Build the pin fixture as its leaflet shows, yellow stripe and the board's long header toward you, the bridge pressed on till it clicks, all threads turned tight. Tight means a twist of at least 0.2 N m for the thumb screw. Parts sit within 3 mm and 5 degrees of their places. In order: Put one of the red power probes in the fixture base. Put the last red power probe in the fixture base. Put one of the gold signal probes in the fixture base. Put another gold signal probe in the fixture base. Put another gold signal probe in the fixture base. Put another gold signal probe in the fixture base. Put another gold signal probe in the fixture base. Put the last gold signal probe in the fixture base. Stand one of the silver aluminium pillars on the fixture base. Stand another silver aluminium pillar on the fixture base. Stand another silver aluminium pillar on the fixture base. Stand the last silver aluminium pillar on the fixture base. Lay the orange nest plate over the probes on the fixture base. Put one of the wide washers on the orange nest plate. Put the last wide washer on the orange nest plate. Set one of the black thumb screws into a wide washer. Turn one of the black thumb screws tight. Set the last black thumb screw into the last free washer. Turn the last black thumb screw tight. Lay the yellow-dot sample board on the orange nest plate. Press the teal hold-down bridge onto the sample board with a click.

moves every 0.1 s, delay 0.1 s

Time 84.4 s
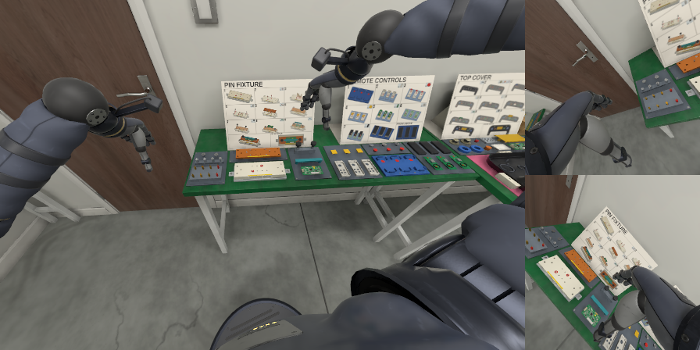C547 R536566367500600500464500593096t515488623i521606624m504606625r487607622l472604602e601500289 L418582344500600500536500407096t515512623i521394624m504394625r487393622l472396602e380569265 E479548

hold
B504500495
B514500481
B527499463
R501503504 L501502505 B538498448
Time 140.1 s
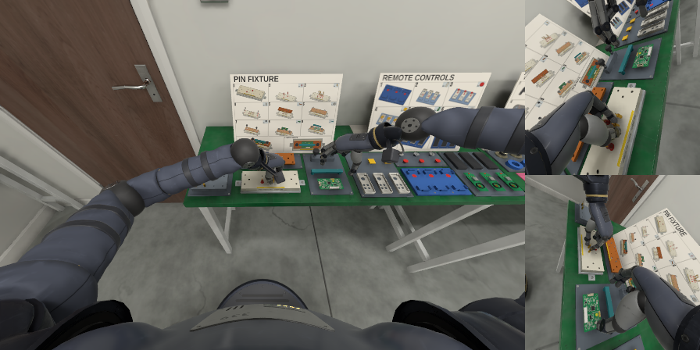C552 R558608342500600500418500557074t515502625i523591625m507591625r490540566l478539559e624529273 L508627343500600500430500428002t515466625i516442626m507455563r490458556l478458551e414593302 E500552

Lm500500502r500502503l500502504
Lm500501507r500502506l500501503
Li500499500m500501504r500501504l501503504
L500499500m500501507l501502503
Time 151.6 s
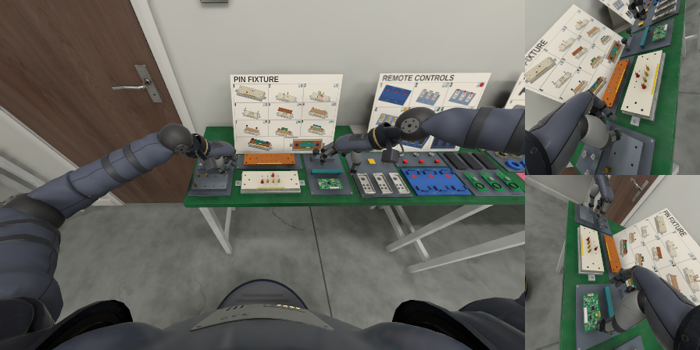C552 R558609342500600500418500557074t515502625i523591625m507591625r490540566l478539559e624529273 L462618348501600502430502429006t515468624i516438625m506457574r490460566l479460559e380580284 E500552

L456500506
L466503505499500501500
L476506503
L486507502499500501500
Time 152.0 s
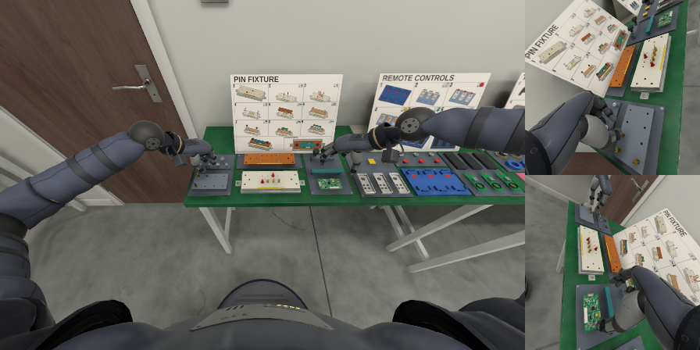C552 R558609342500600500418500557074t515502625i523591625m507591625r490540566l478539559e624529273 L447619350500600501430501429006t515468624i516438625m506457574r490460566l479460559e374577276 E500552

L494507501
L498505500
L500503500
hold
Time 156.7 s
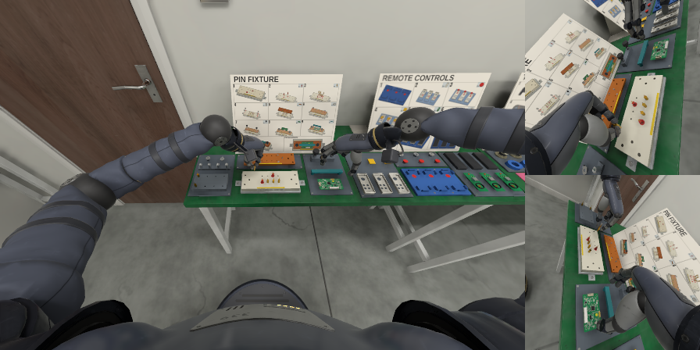C552 R558609342500600500418500557074t515502625i523591625m507591625r490540566l478539559e624529273 L496615350500600500430500429000t515464624i516446625m507455563r490457556l478459551e407584303 E500552

L542501500
L533504500e528500511
L521510500
L511514500
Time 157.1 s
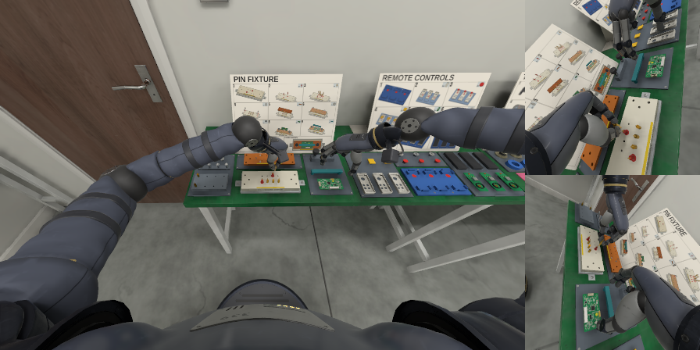C552 R558608342500600500418500557074t515502625i523591625m507591625r490540566l478539559e623529273 L511617350499600500430500429000t515464624i516446625m507455563r490457556l478459551e419585308 E500552

L504513499
L501510499
L500506500
hold
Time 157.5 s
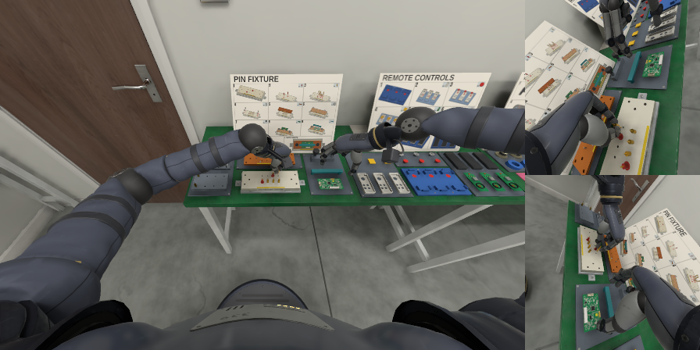C552 R558608342500600500418500557074t515502625i523591625m507591625r490540566l478539559e624529273 L512622350500600500430500429000t515464624i516446625m507455563r490457556l478459551e420587307 E500552

L500501500
hold
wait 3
L501500500
L501501501
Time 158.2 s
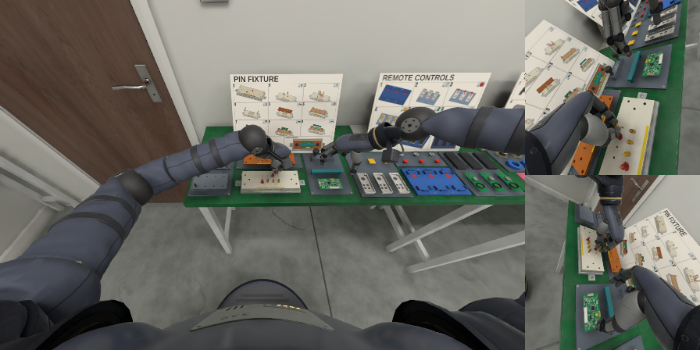C552 R558608342500600500418500557074t515502625i523591625m507591625r490540566l478539559e624529273 L512622350500600501430500429000t515464624i516446625m507455563r490457556l478459551e420588307 E500552

L501502500
L500503500
L500503500
L500504500
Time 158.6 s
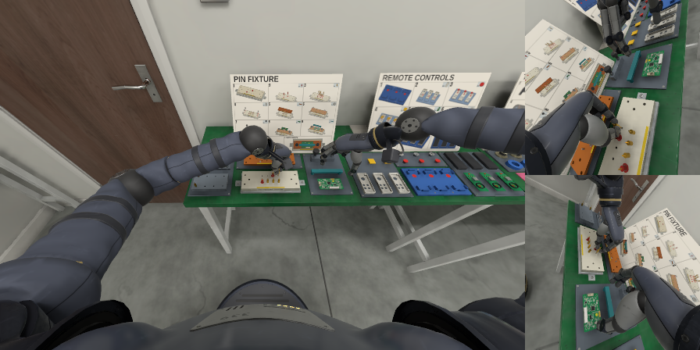C552 R558608342500600500418500557074t515502625i523591625m507591625r490540566l478539559e624529273 L513623351500600501430500429000t515464624i516446625m507455563r490457556l478459551e420588307 E500552

L500504500
L500504500
hold
hold
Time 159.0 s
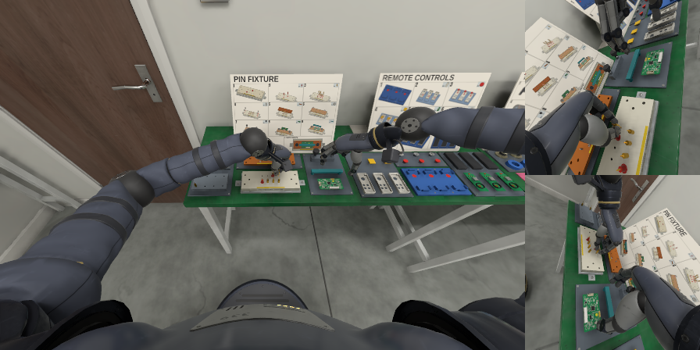C552 R558608342500600500418500557074t515502625i523591625m507591625r490540566l478539559e624529273 L513625351500600500430500429000t515464624i516446625m507455563r490457556l478459551e420589307 E500552

hold
L500502500
L500504500
L500506499
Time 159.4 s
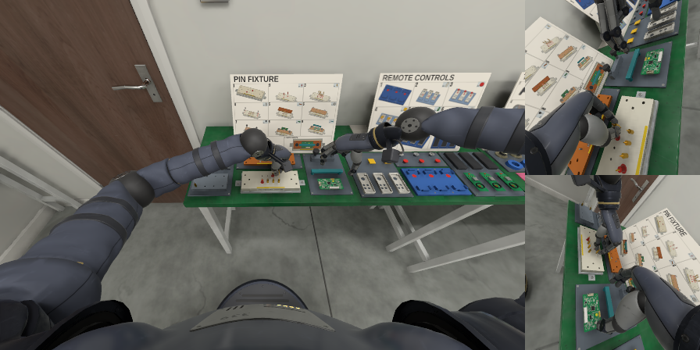C552 R558608342500600500418500557074t515502625i523591625m507591625r490540566l478539559e624529273 L513625351500600501430500429000t515464624i516446625m507455563r490457556l478459551e420589306 E500552

L500506500
hold
Lt502492498i501507498
Lt500497499i500502499
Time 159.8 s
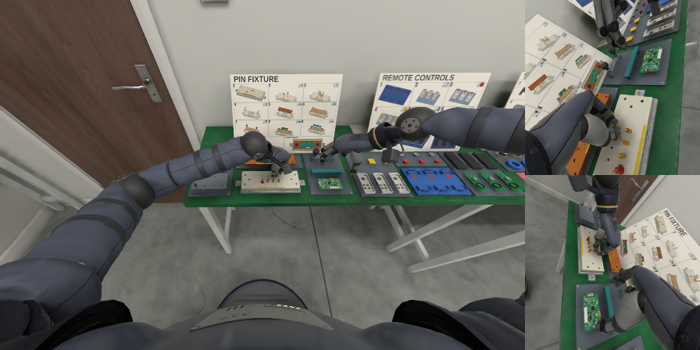C552 R558608342500600500418500557074t515502625i523591625m507591625r490540566l478539559e624529273 L513627351500600501430500429000t515464624i516446625m507455563r490457556l478459551e420590306 E500552

Lt500501500i500499500
Lt500502500i500498500
Lt500503500i499497500
Lt500503500i499496500
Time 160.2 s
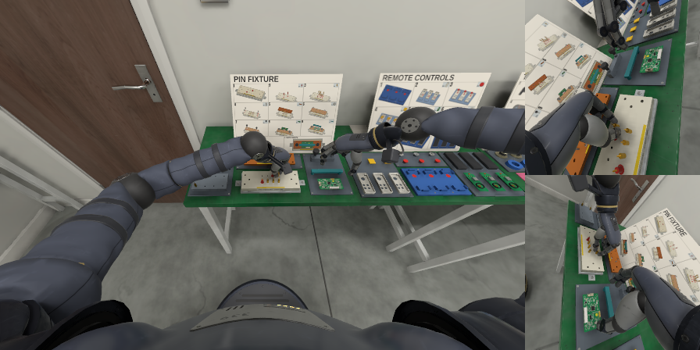C552 R558608342500600500418500557074t515502625i523591625m507591625r490540566l478539559e624529273 L513627351500600501430500429002t515466624i516444626m507455563r490457556l478459551e420590306 E500552

hold
Lt501500500
Li500498500
L500496499t500499500i500498500
L499490499
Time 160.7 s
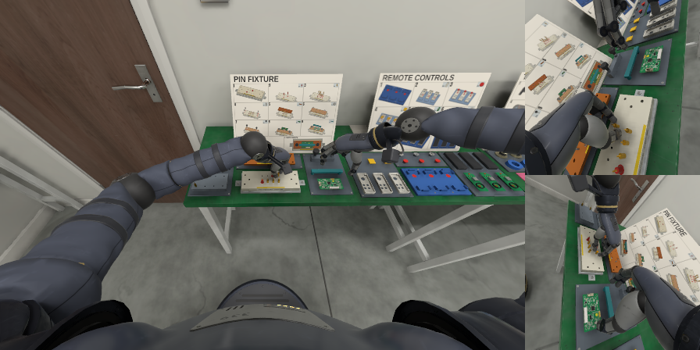C552 R558608342500600500418500557074t515502625i523591625m507591625r490540566l478539559e624529273 L513627350500600501430500429005t515467624i516440625m507455563r490457556l478459551e420590306 E500552

L497482500i500498500m500500502r500501502l500501502
L495478500m500501506r500502506l501502505
L486481498m500501504r500502504l500501504
L475488496t500501500i499499500m500501507r500503504
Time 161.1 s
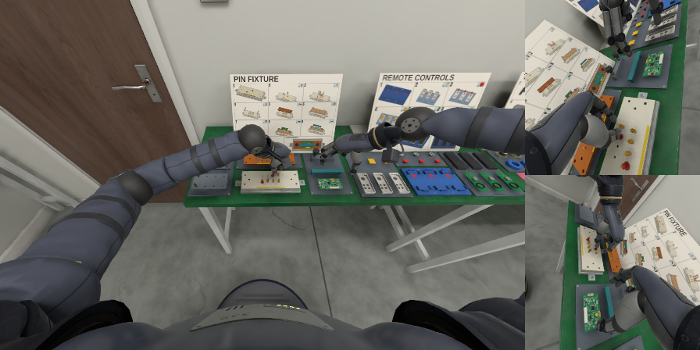C552 R558608342500600500418500557074t515502625i523591625m507591625r490540566l478539559e624529273 L511619350500600501430500429006t515467624i516438625m507456567r490458560l478460554e418587307 E500552

L463495494r500502504l500500502
L455499492m500500505e459495483
L450500492
L449500492499500500500r500500502l500500502
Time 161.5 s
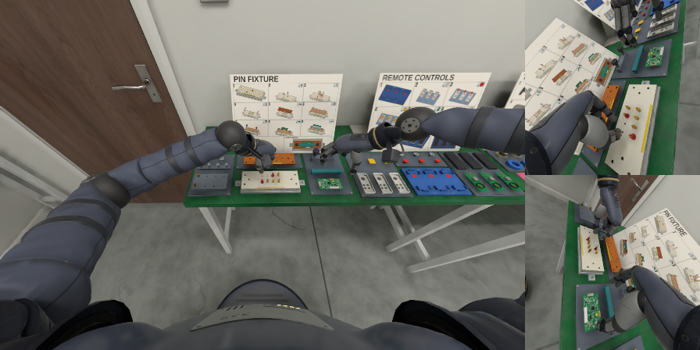C552 R558609342500600500418500557074t515502625i523591625m507591625r490540566l478539559e624529273 L494618348500600501430501429007t515468624i515438625m507456573r490461564l478460557e401585300 E500552

L449500491m499500501
L449500492r500499501
L449500492r500499501l501500501
L449500492
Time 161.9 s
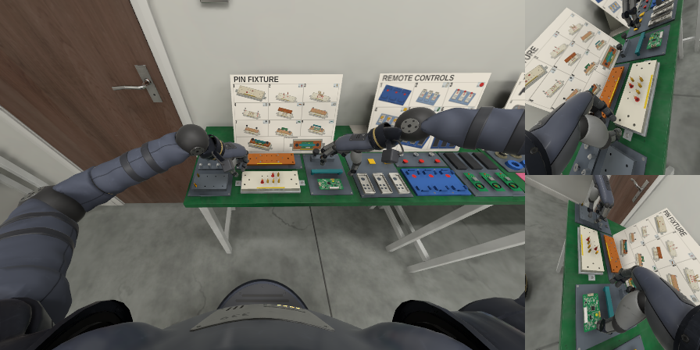C552 R558609342500600500418500557074t515502625i523591625m507591625r490540566l478539559e624529273 L472618344500600500430500429007t515468624i515438625m506456574r490460565l478460558e383581287 E500552

L449500491
L449500492
L454500493
L461501494
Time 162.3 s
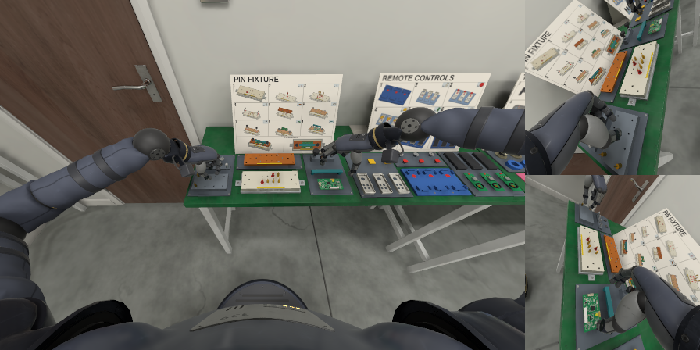C552 R558609342500600500418500557074t515502625i523591625m507591625r490540566l478539559e624529273 L450618341500600500430500429007t515468624i515438625m506456574r490460566l479460559e370575271 E500552

L470504495
L478506497
L487506498
L494506499
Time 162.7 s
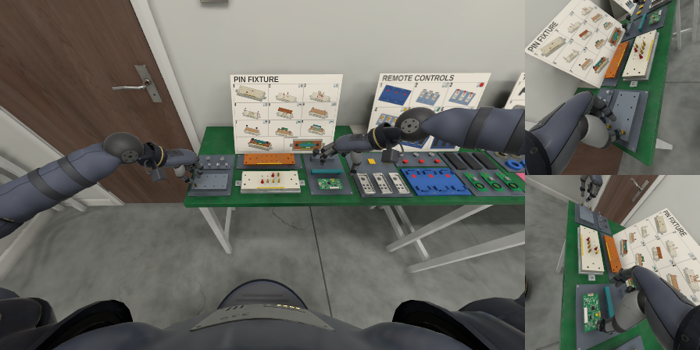C552 R558609342500600500418500557074t515502625i523591625m507591625r490540566l478539559e624529273 L438619339500600500430500429007t515468624i515438625m506456574r490460566l479460559e366571264 E500552

L499505500
L500503500
hold
hold
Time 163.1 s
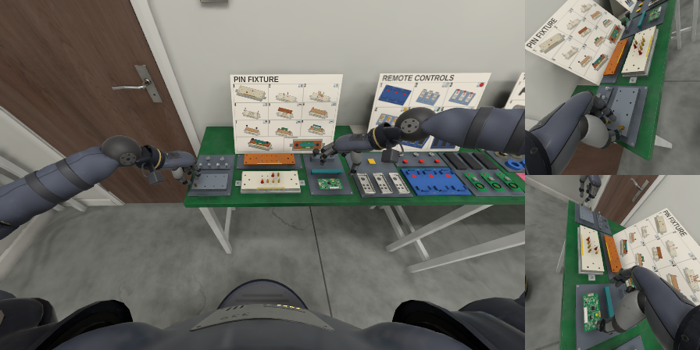C552 R558609342500600500418500557074t515502625i523591625m507591625r490540566l478539559e624529273 L437621339500600500430500429007t515468624i515438625m506456574r490460566l479460559e366572264 E500552

L500500500
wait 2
L500504501
L500508502
L500511501
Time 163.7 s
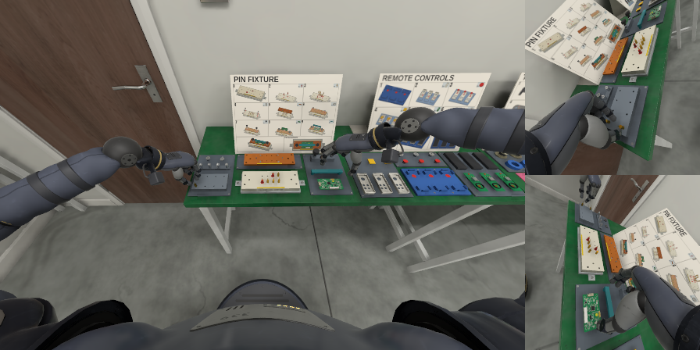C552 R558609342500600500418500557074t515502625i523591625m507591625r490540566l478539559e624529273 L437623339500600500430500429007t515468624i515438625m506456574r490460566l479460559e366572264 E500552

L500512501
L500512500e500500500
L500510499
L499505500
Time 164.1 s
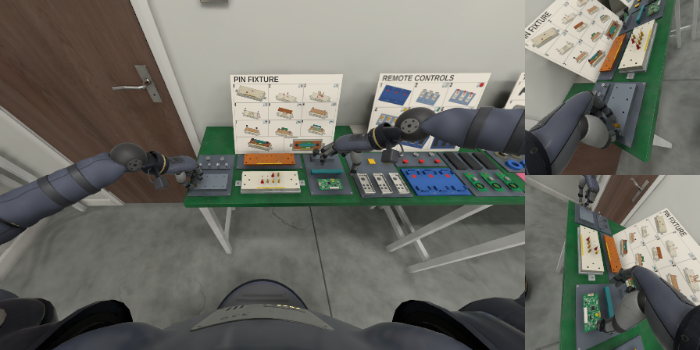C552 R558609342500600500418500557074t515502625i523591625m507591625r490540566l478539559e624529273 L438628339500600500430500429007t515468624i515438625m506456574r490460566l479460559e367573264 E500552

hold
hold
Lt500496500i500504500
Lt500495500i500505500
Li500505500
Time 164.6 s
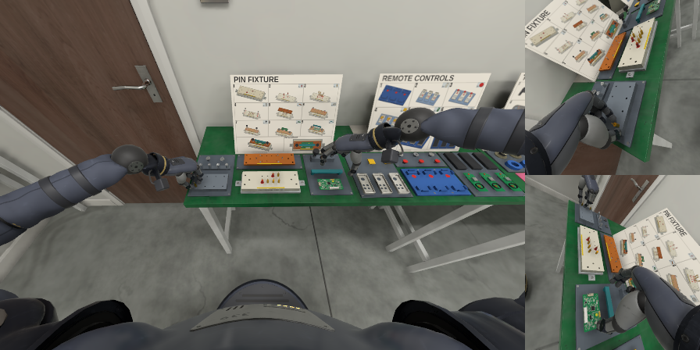C552 R558609342500600500418500557074t515502625i523591625m507591625r490540566l478539559e624529273 L437628339500600500430500429002t515465624i516441626m506456574r490460566l479460559e367573264 E500552

Lt500495500i500505500
Lt500496500i500505500
Lt500499499i500503499
Lt501495498i501506497m500500499r500500499
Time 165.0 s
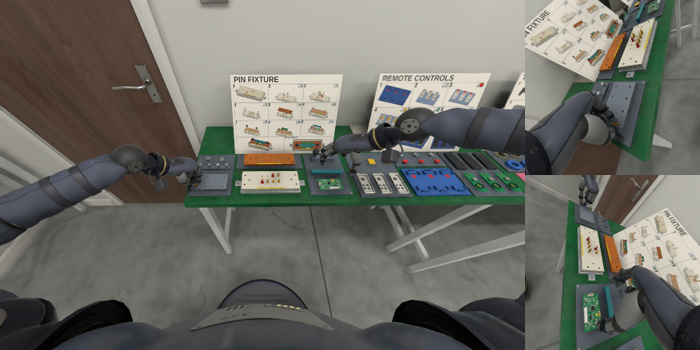C552 R558609342500600500418500557074t515502625i523591625m507591625r490540566l478539559e624529273 L437628339500600500430500429000t515463625i516443626m506456574r490460566l479460559e367573264 E500552

Lt502490496i502510496m501500497r500500497l500500497
hold
Lt501490497m500500497r500500497
Lm500500497r500500497l501499498
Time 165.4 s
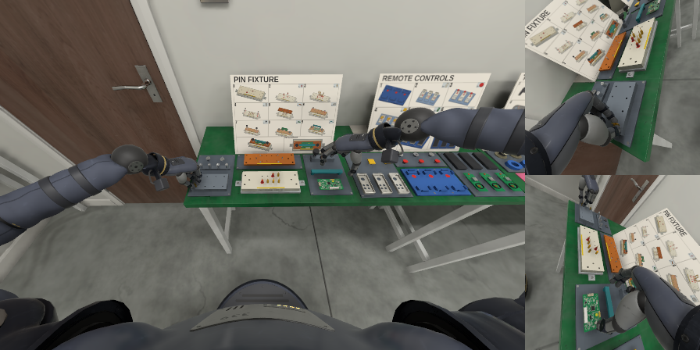C552 R558609342500600500418500557074t515502625i523591625m507591625r490540566l478539559e624529273 L437628339500600500430500429000t515462624i516444625m507456571r490460563l479460557e367573264 E500552

Lm500500497l501499498
Lm500500497r500500497l500499498
L500499500
L500495500m500500497r500500497l500500498
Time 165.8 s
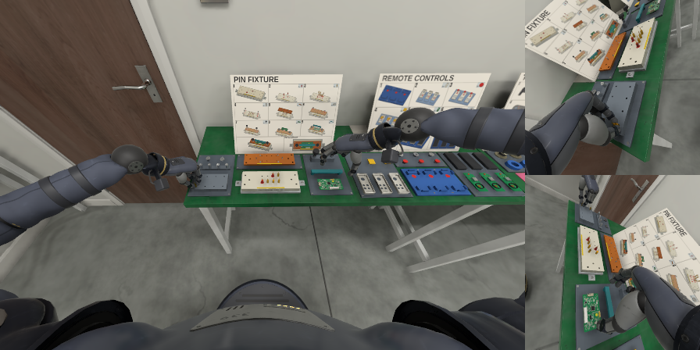C552 R558609342500600500418500557074t515502625i523591625m507591625r490540566l478539559e624529273 L437628339500600500430500429000t515462624i516444625m506456568r491460560l479459554e367573264 E500552

L500490500
L500482500m500500497r499499498l500499498
L502476500
L509475501
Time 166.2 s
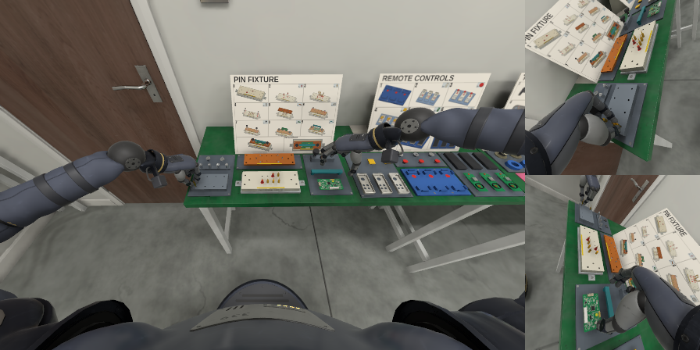C552 R558609342500600500418500557074t515502625i523591625m507591625r490540566l478539559e624529273 L438621339500600500430500429000t515462624i516444625m506456564r490459557l478458552e366571264 E500552

L518479503m500499498r500499499l500500499
L529488505
L539495507
L546499508t502491497r500499499
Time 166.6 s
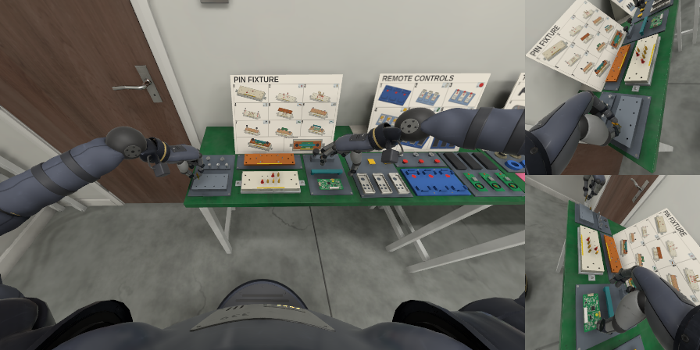C552 R558609342500600500418500557074t515502625i523591625m507591625r490540566l478539559e624529273 L447615341500600500430500429000t515462624i516444625m506455563r490458557l478458551e371575273 E500552

L549500509
L550500508e531513536
L551500508e533510535
L551500508
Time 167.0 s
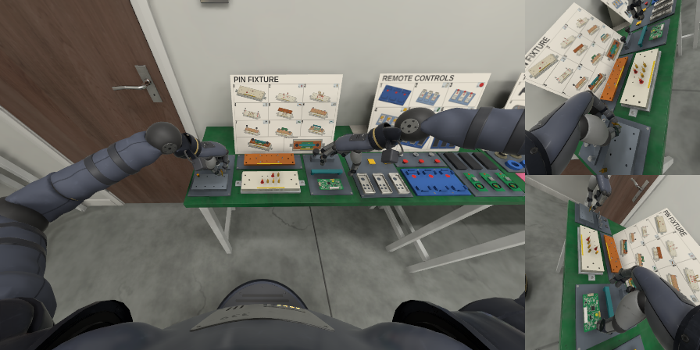C552 R558609342500600500418500557074t515502625i523591625m507591625r490540566l478539559e624529273 L468615344500600500430500429000t515462624i516444625m506455563r490458556l478458551e385580289 E500552

L550500508
L549499508
L547500508
L540502507
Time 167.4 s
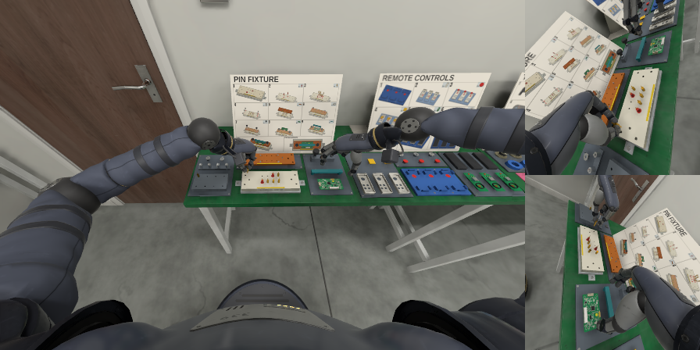C552 R558609342500600500418500557074t515502625i523591625m507591625r490540566l478539559e624529273 L490615348500600500430499429000t515462624i516444625m506455563r490458556l478458551e402584301 E500552

L532504505
L521509503
L511514501
L504514500
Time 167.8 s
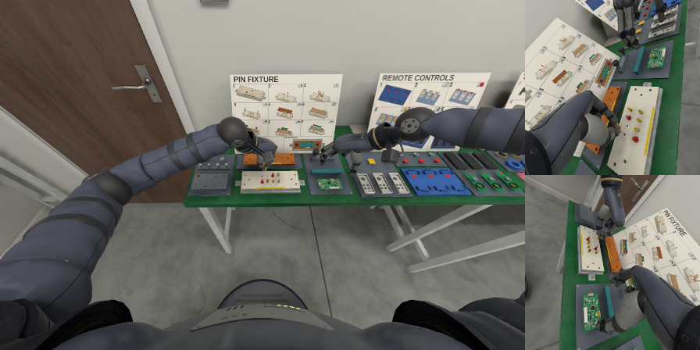C552 R558609342500600500418500557074t515502625i523591625m507591625r490540566l478539559e623529273 L502618350499600500430499429000t515462624i516444625m506455563r490458556l478458551e411586305 E500552

L501509500
L499505500
L499503500
hold
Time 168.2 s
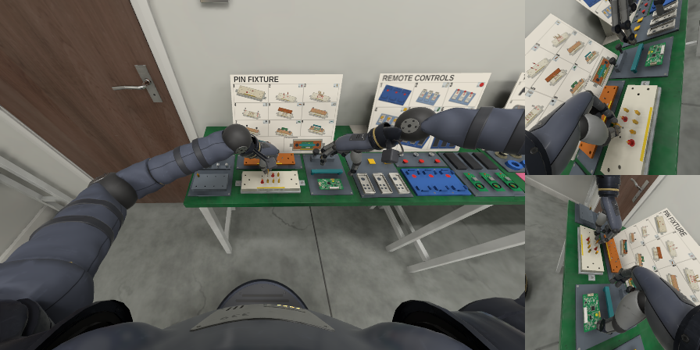C552 R558609342500600500418500557074t515502625i523591625m507591625r490540566l478539559e624529273 L502622350500600500430500429000t515462624i516444625m506455563r490458556l478458551e411588304 E500552

hold
hold
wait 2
L500502500502500498500
L499504500504500496500
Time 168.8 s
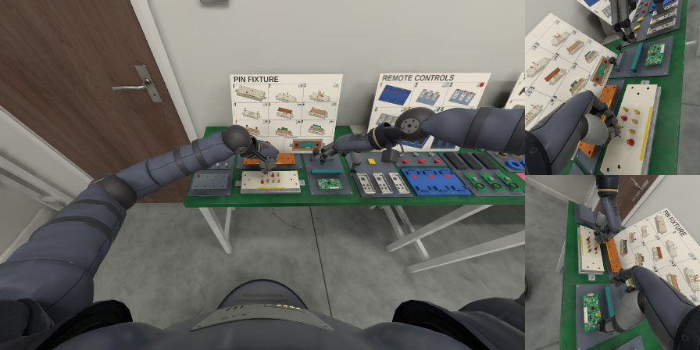C552 R558609342500600500418500557074t515502625i523591625m507591625r490540566l478539559e624529273 L502622350501600501430501429000t515462624i516444625m506455563r490458556l478458551e411588303 E500552

L499505499
L500504499501500499500
L500503500
L500503500
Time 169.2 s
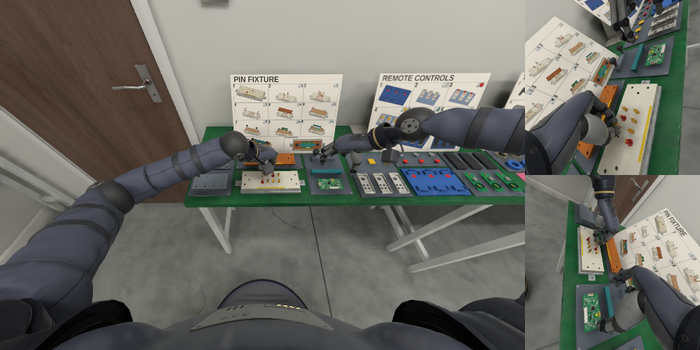C552 R558609342500600500418500557074t515502625i523591625m507591625r490540566l478539559e624529273 L502624350503600504430505429000t515462624i516444625m506455563r490458556l478458551e409590302 E500552

hold
L500501500
hold
hold
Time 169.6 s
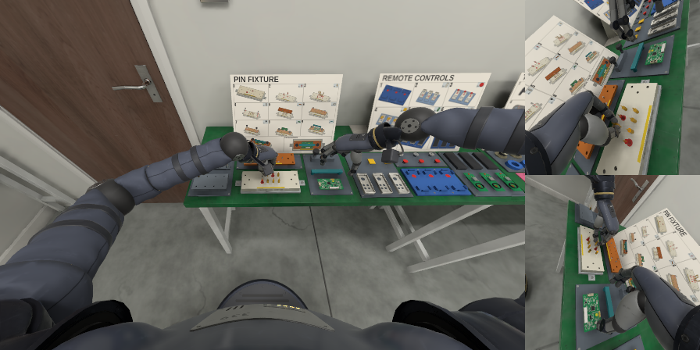C552 R558609342500600500418500557074t515502625i523591625m507591625r490540566l478539559e624529273 L502625350503600504430505429000t515462624i516444625m506455563r490458556l478458551e410590302 E500552

L500502500
L500505500
L500506499
L500505499
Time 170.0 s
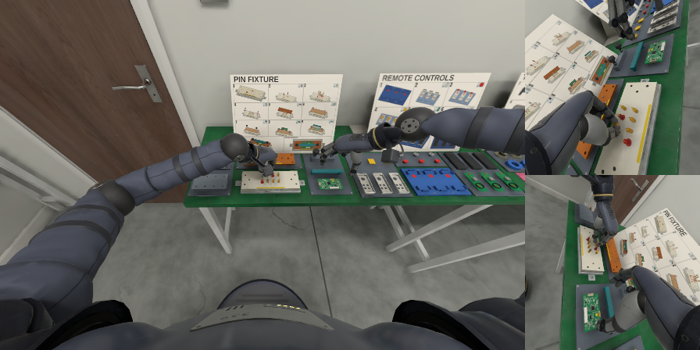C552 R558609342500600500418500557074t515502625i523591625m507591625r490540566l478539559e624529273 L502627350503600504430505429000t515462624i516444625m506455563r490458556l478458551e410591301 E500552

L500503500
Lt502493498i501507497
Lt500498499i500502499
Lt500501500i500499500
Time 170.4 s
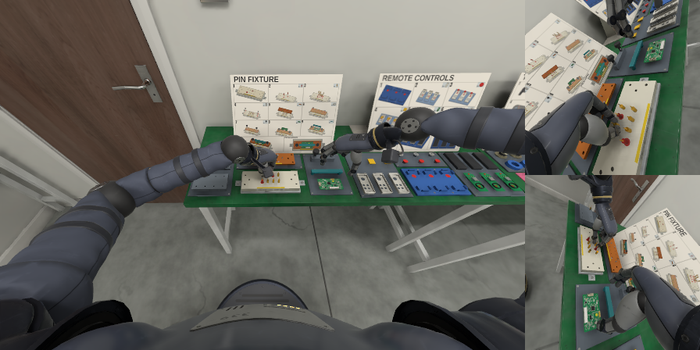C552 R558609342500600500418500557074t515502625i523591625m507591625r490540566l478539559e624529273 L502627350503600504430505429000t515462624i516444625m506455563r490458556l478458551e410591301 E500552

Lt500502500i500498500
Lt500503500i500497500
Lt500503500i500497500
Lt500503500
